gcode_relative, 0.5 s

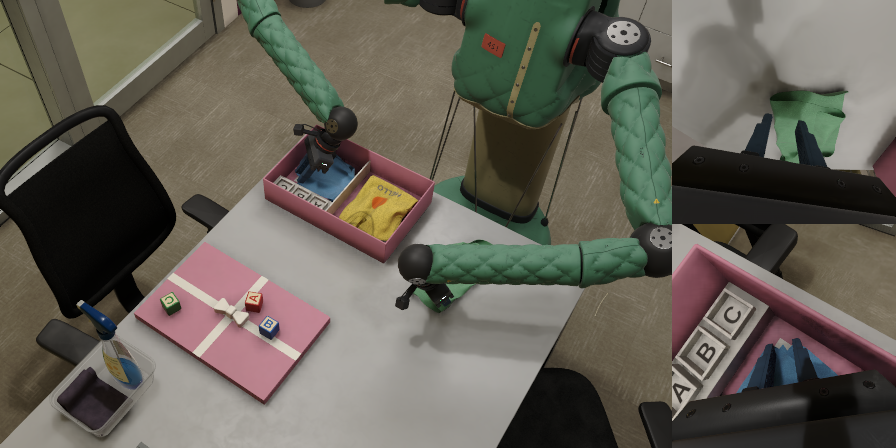R 580 -367 781, 38 -37 -85, -71 -71 0, 24. L 721 153 805, -37 20 -91, -47 -89 0, 34. Base. Camera 1670 474 2324, -51 -34 -79, -56 83 1

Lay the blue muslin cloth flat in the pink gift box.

T1 G91 G1 X3.5 Y3.5 Z0.0 A0.2 B-0.1 C0.0 S14.4
